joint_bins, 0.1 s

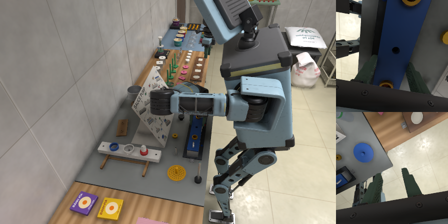R joints 112 99 -73 141 -75 103 58, 256 -403 284, 1 -1 -100, -25 -97 0, 40. L joints 108 9 -117 127 73 -69 32, 251 18 66, 0 0 -100, 100 1 0, 57. Torso joints 467. Base. Camera 177 937 916, 20 -74 -64, -97 -23 -3

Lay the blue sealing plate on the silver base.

128 128 128 128 128 128 128 92 128 128 128 128 128 128 128 110 128 128 128 128
